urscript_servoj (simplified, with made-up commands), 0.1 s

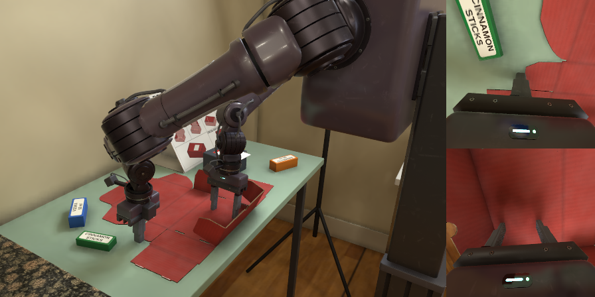R joints 66 23 -110 83 -51 -15 56, 412 -56 16, 0 13 -99, 100 2 0, 66. L joints 54 29 -83 64 -61 -25 122, 513 186 13, 7 2 -100, 10 -100 -1, 0. Torso joints 849. Base. Camera -167 759 632, 54 -75 -39, -81 -59 1
right: servoj([1.1451, 0.4014, -1.9252, 1.4478, -0.8825, -0.2568, 0.9716])
right: rq_move(102)
left: servoj([0.9397, 0.5115, -1.4490, 1.1197, -1.0694, -0.4374, 2.1293])
left: rq_move(255)
set_torso([0.849])
set_base([0.000, 0.000, 0.0000])

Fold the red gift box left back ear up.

right: servoj([1.1280, 0.3994, -1.9339, 1.4374, -0.8590, -0.2583, 0.9613])
left: servoj([0.9428, 0.5155, -1.4417, 1.1335, -1.0750, -0.4345, 2.1350])
set_torso([0.848])
set_base([0.000, 0.000, 0.0001])
